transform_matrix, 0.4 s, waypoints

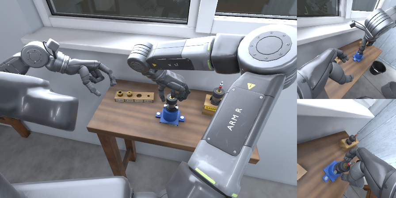R 471 -282 121, 0 0 -100, 7 -100 0, 48, tips 13 15 124, 25 78 125, 6 79 125, -10 40 61, -22 39 55. L 476 -45 187, -45 -52 -73, -76 65 0, 52, tips 15 -13 124, 24 -80 125, 7 -80 125, -10 -41 66, -22 -39 60. Camera 8 -175 586, 71 -3 -71, -7 -100 -2
right matrix: 0.997 0.071 -0.003 0.471 0.071 -0.997 0.000 -0.282 -0.003 0.000 -1.000 0.121; gripper: 0.048; thumb: 0.013 0.015 0.124; index: 0.025 0.078 0.125; middle: 0.006 0.079 0.125; ring: -0.010 0.040 0.061; little: -0.022 0.039 0.055
left matrix: -0.478 -0.757 -0.445 0.476 -0.552 0.653 -0.518 -0.045 0.683 -0.002 -0.731 0.187; gripper: 0.052; thumb: 0.015 -0.013 0.124; index: 0.024 -0.080 0.125; middle: 0.007 -0.080 0.125; ring: -0.010 -0.041 0.066; little: -0.022 -0.039 0.060

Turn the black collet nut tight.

right matrix: 0.997 0.071 -0.003 0.470 0.071 -0.997 0.000 -0.282 -0.003 -0.001 -1.000 0.156; gripper: 0.072; thumb: 0.015 0.003 0.124; index: 0.024 0.091 0.125; middle: 0.006 0.091 0.125; ring: -0.010 0.040 0.065; little: -0.021 0.039 0.057
left matrix: -0.479 -0.757 -0.445 0.475 -0.552 0.654 -0.517 -0.045 0.683 -0.002 -0.731 0.187; gripper: 0.051; thumb: 0.015 -0.014 0.124; little: -0.021 -0.039 0.060
